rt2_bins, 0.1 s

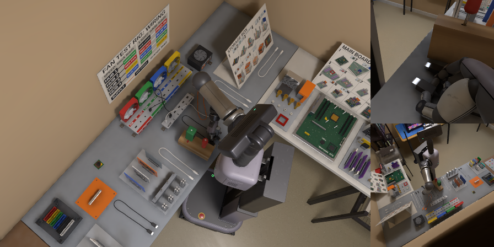R 139 -232 798, -53 26 -81, 43 90 1, 4, tips 17 28 91, 15 51 92, 5 38 53, -8 36 47. Base. Camera 221 376 2443, 7 -36 -93, -95 -30 5

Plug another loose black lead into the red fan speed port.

0 128 128 128 128 128 128 255 128 128 128 128 128 128 128 128 128 128 128 128 128 128 128
